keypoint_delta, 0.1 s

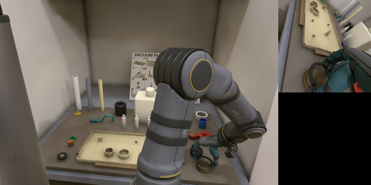R 221 488 539, 0 100 0, -70 0 72, 53, tips 13 6 104, 17 72 105, 3 72 105. Base. Camera 541, 0 40 92, 100 0 0

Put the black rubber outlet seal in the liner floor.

R476488506504500510498500490t500502500i500499500m500500500 B500500500
